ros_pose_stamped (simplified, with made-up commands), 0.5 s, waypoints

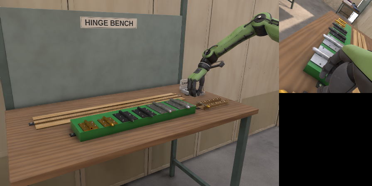R 504 -418 84, -1 6 -100, 77 63 3, 16, tips 15 31 124, 23 62 126, 6 63 125, -10 40 66. Base. Camera 689 742 431, 10 -95 -29, -99 -11 2
pose: {position: {x: 0.5041, y: -0.4180, z: 0.0845}, orientation: {x: -0.428, y: -0.904, z: -0.024, w: 0.015}}
gripper: {position: 0.0163}
thumb: {thumb_x: 0.0151, thumb_y: 0.0311, thumb_z: 0.1244}
index: {index_x: 0.0234, index_y: 0.0622, index_z: 0.1257}
middle: {middle_x: 0.0061, middle_y: 0.0626, middle_z: 0.1254}
ring: {ring_x: -0.0098, ring_y: 0.0404, ring_z: 0.0661}
base: {forward: 0.0000, left: 0.0000, turn_left: 0.000}

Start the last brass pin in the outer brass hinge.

pose: {position: {x: 0.5064, y: -0.4155, z: 0.0846}, orientation: {x: -0.427, y: -0.904, z: -0.022, w: 0.017}}
gripper: {position: 0.0166}
thumb: {thumb_x: 0.0151, thumb_y: 0.0308, thumb_z: 0.1248}
index: {index_x: 0.0235, index_y: 0.0624, index_z: 0.1257}
middle: {middle_x: 0.0060, middle_y: 0.0631, middle_z: 0.1260}
ring: {ring_x: -0.0098, ring_y: 0.0404, ring_z: 0.0662}
base: {forward: -0.0061, left: 0.0001, turn_left: -0.020}
